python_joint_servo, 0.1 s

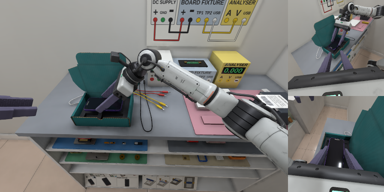R joints 69 9 -60 74 -96 68 -32, 539 135 921, 6 71 -71, 100 -9 0, 71. L joints 45 111 -44 126 -38 39 -50, 414 286 1032, 53 -63 -57, -76 -64 0, 36. Torso joints 305. Base. Camera 154 -5 1281, 75 -5 -66, -7 -100 0
right.servo_j([1.197, 0.160, -1.054, 1.286, -1.673, 1.185, -0.552])
right.gripper.move(0.071)
left.servo_j([0.788, 1.934, -0.767, 2.206, -0.659, 0.683, -0.864])
left.gripper.move(0.036)
torso.move(0.305)
base.move(0.000, 0.000, 0.000)

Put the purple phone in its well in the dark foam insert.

right.servo_j([1.171, 0.164, -1.064, 1.283, -1.683, 1.160, -0.570])
right.gripper.move(0.061)
left.servo_j([0.790, 1.934, -0.770, 2.205, -0.657, 0.683, -0.867])
